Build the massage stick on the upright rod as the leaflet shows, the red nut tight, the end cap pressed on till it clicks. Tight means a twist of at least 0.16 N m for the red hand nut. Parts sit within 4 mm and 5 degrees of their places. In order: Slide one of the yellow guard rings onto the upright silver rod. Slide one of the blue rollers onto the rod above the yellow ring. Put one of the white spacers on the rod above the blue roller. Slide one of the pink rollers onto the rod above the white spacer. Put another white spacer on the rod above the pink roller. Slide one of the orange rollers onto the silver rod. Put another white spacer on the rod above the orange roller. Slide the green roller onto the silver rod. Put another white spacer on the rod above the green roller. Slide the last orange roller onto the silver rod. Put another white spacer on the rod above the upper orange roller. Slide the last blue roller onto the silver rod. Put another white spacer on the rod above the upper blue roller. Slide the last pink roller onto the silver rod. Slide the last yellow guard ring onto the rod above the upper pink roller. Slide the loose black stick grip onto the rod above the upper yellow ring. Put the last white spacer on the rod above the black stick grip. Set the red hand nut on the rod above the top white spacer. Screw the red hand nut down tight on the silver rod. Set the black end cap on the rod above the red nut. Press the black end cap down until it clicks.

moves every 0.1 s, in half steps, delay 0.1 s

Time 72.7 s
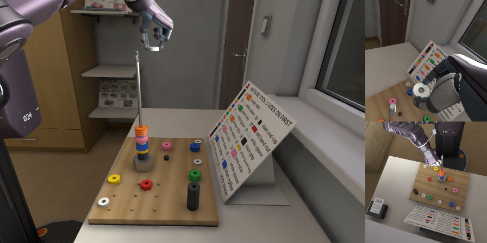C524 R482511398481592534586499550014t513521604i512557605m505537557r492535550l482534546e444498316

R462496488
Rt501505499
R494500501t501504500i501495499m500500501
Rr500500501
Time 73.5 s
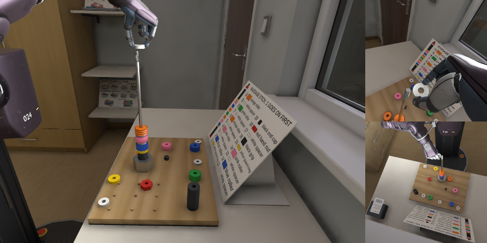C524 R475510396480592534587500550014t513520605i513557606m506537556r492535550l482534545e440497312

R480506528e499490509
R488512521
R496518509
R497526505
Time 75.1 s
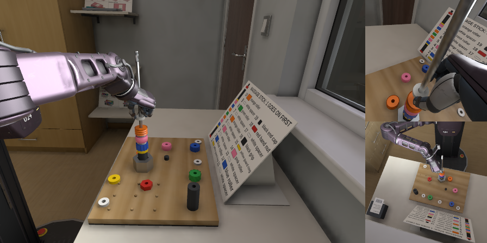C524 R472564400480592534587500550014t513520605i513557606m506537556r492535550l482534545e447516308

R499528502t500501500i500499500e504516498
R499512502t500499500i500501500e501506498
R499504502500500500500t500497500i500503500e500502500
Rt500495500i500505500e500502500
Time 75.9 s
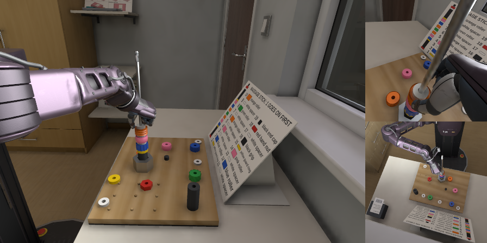C524 R472569400480592534587500550023t512515605i513564606m506537560r492534553l482534547e448520308

R509490480l500500501
R527488462500502500500t500493500i500507500l500500501
R543492447500506500500m500500501l500500501
R563508442500512500500r500500501
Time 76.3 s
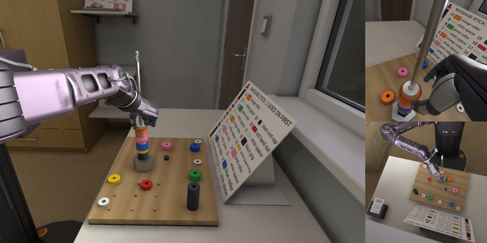C524 R476568395481592534587500549027t512512605i513567606m506537562r492534555l481534548e446520305

R577530447498520499500e490516486
R588554459498528499500l501499502e508520503
R590568473498532499500e520522517
R588576484498532499500
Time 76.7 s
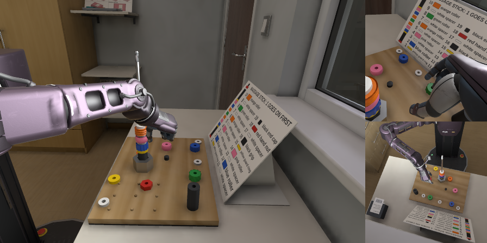C524 R491575386486592536593500536033t512508605i513571606m506537562r492533556l482533549e444523302

R585578491498530499500
R581576496501528498500
R574574499501526498500
R559564503501522498500
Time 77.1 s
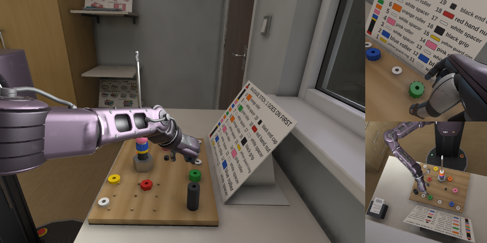C524 R508590383493592538598501518033t512508605i513571606m506537562r492533556l482533550e450530308

R537548507501514498500
R519530508501508498500
R505514506
hold
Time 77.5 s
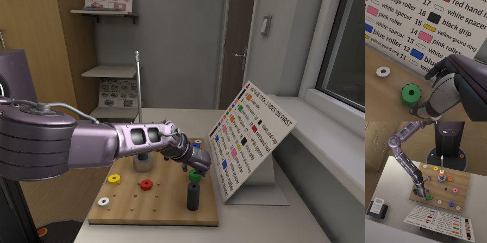C524 R515599384496592539600500509033t512508605i513571606m506537562r492533556l482533550e454536314

hold
hold
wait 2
R497496500
hold
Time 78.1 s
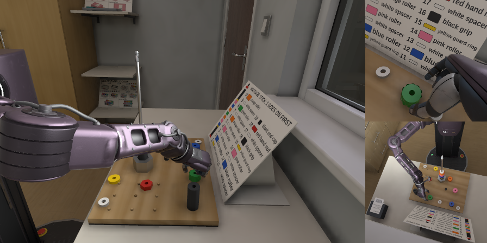C524 R515599384496592539600500509033t512508605i513571606m506537562r492533556l482533550e454537314

hold
hold
R499516509
R500534517t500505500i500496500m500500499r500500499l500500499
R498542520t500502500i500498500m499500500r500501500l500500499
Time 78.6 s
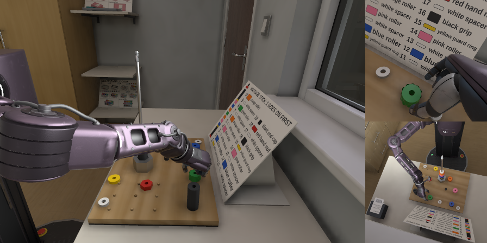C524 R515600384497592539600500509033t512508605i513571606m506537562r492533556l482533550e454537314

R497534518t500505500i500496500r500500499e511516520
R497522510t500504500i500496500m500500501r500500501l500500501e505508511
R498508506i500495500r500500501l500500501
Rt500504500i500495500r500500501
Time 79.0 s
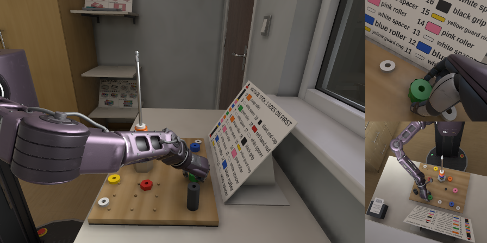C524 R515607388496592539600500509027t512512605i513567606m505537562r492534555l482533550e456541318

R499500502t500504500i500494500
Rt500504500i500494500r500500499
Rt500502499i500497499
Rt501507499i501493499m500500498r500500498l500500499
R497490500t501512498i502489498m500500497r500500497l501500498
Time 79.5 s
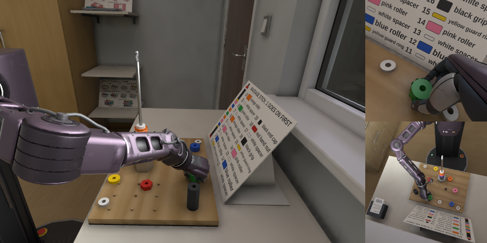C524 R515607388497592539600500509022t512514605i512562606m505537563r492534556l482533550e456541318

R496474502t501513498i502488498
R490448503500496500500t501514497i501487497m500500497r500500497l501500498
R480420503500492500500m500500497l501500498
R472402505500488500500t501513498r500500498
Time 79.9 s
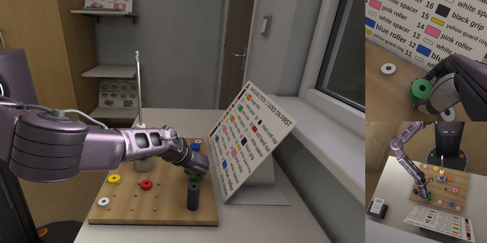C524 R515602388496592539600500509021t513516604i513562606m505537560r492534553l483533548e456539317

R467392506500486500500m500500497r500500498l500500498e481434475
R463390508502484501500
R460390508502484501500m500500497r500500498l500500498
R459390510500484500500
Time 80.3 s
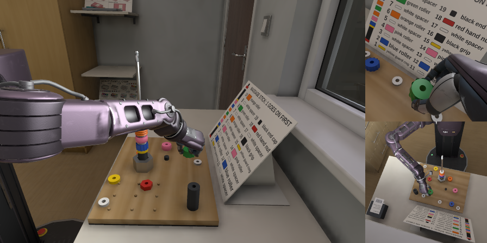C524 R509583389493592539598500518021t513515605i512561605m505537556r492534551l482533546e452527312

R458390512500486500500
R459390510499486502500m500501498r500501498l500501498e478450487
R460390511499486502500e480450493
R461388509500486500500e481454496
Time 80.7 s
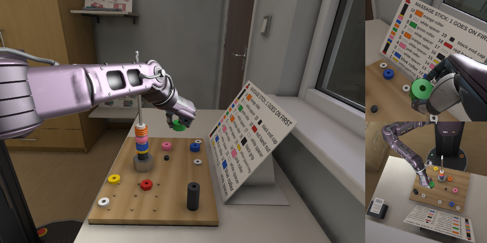C524 R501561390489592538596500527021t513515605i512561605m505537554r492534549l482533545e448518309

R463388511500486500500e483458500
R464388509500484500500t500513497r499501499l500501499e484460501
R463390508497484500500
R460392508498484499500
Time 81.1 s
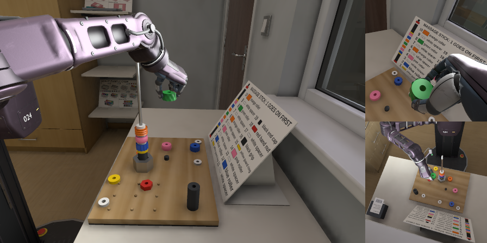C524 R494540392485592537593500537021t513515605i512561605m505538553r492534548l482534543e445509309

R454392509500484500500
R449402510500486500500
R445414512500488500500e481462509
R446434511500492500500
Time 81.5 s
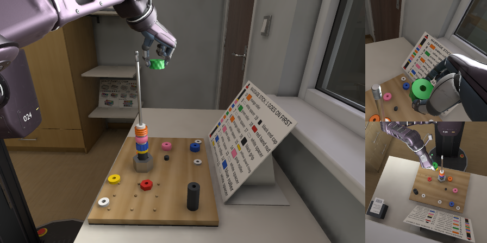C524 R485519393482592535589500546021t512515604i512561605m505538553r491535547l482535543e442502310

R454458509
R468478507499498502500
hold
R495498504
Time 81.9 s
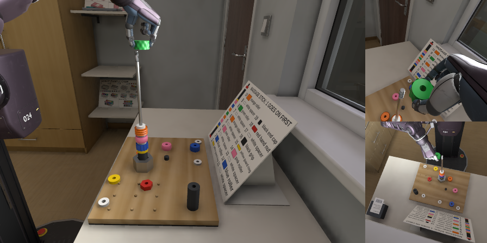C524 R477509394481592534587500549021t512515604i512561605m505538553r491535547l482535543e439497311

hold
hold
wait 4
R490500517
R480502532
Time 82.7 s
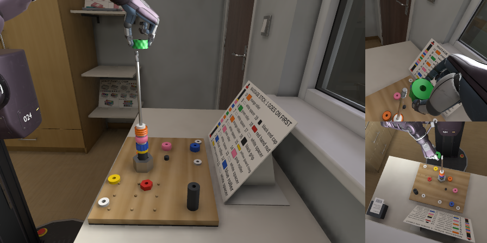C524 R476509394480592534587501549021t512515604i512561605m505538553r491535547l482535543e439497311

R476506537
R482510529
R490514515
R495520507
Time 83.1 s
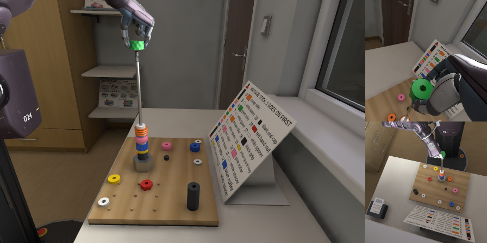C524 R472511400480592534587501550021t512515604i512561605m505538553r491535547l482535543e440495314

R498532503
R499550502
R499578502e504526481
R499602502e506534477
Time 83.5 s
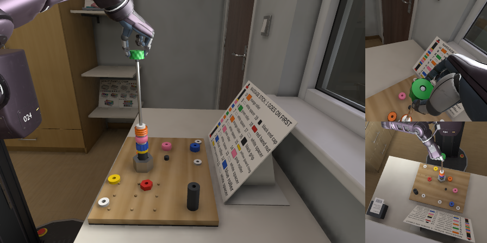C524 R472518401480592534587500550021t512515604i512561605m505538553r491535547l482535543e441497313

R499614502e509540480
R499616502e513544482
R499616502e515546489
R497614500e516546492
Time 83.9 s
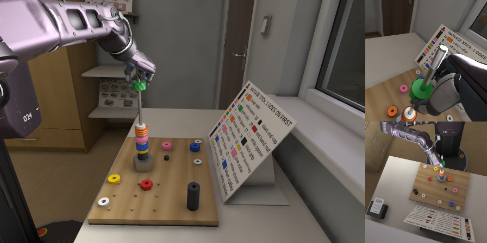C524 R472541401480592534587501550021t512515604i512561605m505538553r491535547l482535542e443505309

R497608500e516546494
R499598502e515544496
R499576502e513536499
R499554502t501510499i501490498r500501500
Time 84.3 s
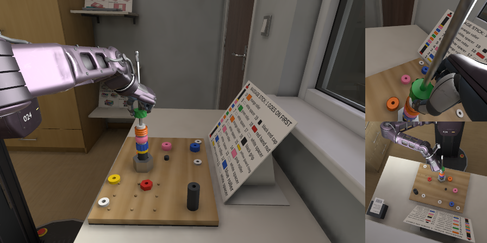C524 R472561401480592534587501550021t512515604i512561605m505538553r491535547l482535543e446514308

R499528502t500503500i500497500
R499514502t500499500i500501500r500499500
Rt500497500i500503500r500499500
Rt500495500i500505500
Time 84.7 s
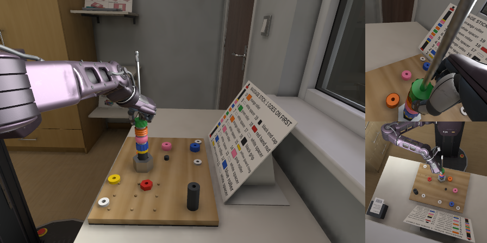C524 R472567401480592534587501550024t512514604i512563606m505538553r491535547l482535542e448517308

Rt500493500i500508500m500499504r500500503l501498502
Rt500496500i500506500m500500505r500499503l500498505
Rt501499500m500500505r500499506l500499504
R502496494m500500505l500500502
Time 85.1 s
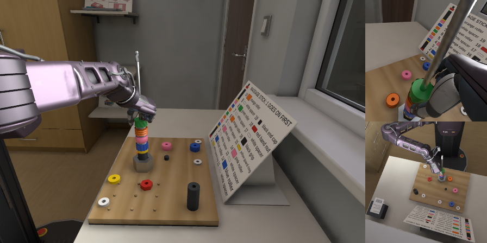C524 R472567401480592534587501550033t512508604i512570605m505537557r492534550l482533545e448517308

R508490481m500499504l500500503
R523486467t500505500i500495500m500499504r500500503l501500503
R542486458501500498500
R560496467t500501500i501500500
